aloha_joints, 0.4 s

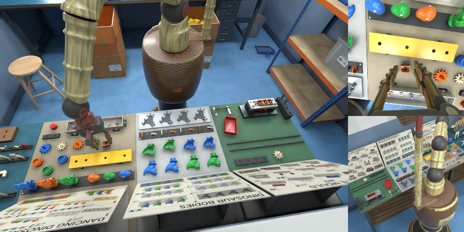R joints 42 34 34 80 0 32 129, 480 -402 54, -1 0 -100, 17 -99 -1, 48. Torso joints 282. Base. Camera 877 -134 800, -56 10 -83, 14 99 2
[0.729, 0.594, 0.591, 1.403, -0.003, 0.558, 2.245, 0.37, 0.282, 0.000, 0.000, 0.000]

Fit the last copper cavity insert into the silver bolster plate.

[0.738, 0.630, 0.609, 1.391, 0.014, 0.518, 2.231, 0.37, 0.282, 0.000, 0.000, 0.000]
